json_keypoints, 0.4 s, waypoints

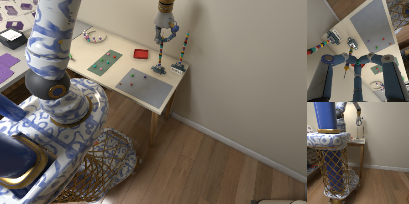R 540 -157 1036, 0 0 -100, -46 89 0, 8, tips 0 -12 132, 11 6 131, -11 6 132. Base. Camera -58 -402 1479, 50 21 -84, 47 -88 6
{"arm": {"points": [539.5, -156.5, 1155.5, 546.1, -169.3, 1035.6, 533.1, -144.2, 1035.5], "thumb": [0.0, -11.8, 131.7], "index": [10.6, 6.3, 131.4], "middle": [-10.7, 5.9, 131.7]}, "base": [0.0, 0.0, 0.000]}

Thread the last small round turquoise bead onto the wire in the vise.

{"arm": {"points": [581.3, -138.9, 1195.9, 587.6, -147.4, 1076.0, 575.7, -131.3, 1075.9], "thumb": [0.0, -7.3, 128.8], "index": [3.8, 2.5, 126.8], "middle": [-3.3, 2.0, 126.9]}, "base": [0.0, 0.2, 0.000]}
